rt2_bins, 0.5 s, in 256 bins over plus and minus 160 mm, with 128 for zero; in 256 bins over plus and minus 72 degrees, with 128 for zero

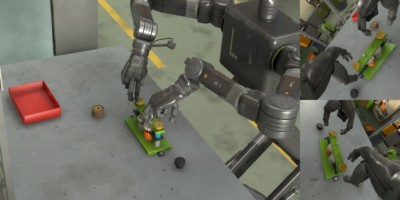R 439 -87 128, 0 0 -100, 69 73 0, 52, tips 13 14 124, 24 80 125, 6 81 126, -10 40 60, -22 40 55. L 431 79 131, 0 0 -100, -92 39 0, 53, tips 17 -13 124, 24 -81 126, 6 -81 125, -10 -40 61, -21 -40 56. Base. Camera 1080 1220 1106, -39 -73 -57, -90 43 6

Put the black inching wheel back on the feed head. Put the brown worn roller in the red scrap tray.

0 188 78 127 127 128 99 48 128 122 128 128 134 128 128 134 128 128 128 131 128 128 129 110 196 103 128 128 123 84 128 129 128 128 127 128 128 127 128 128 128 131 128 128 129 128 128 128
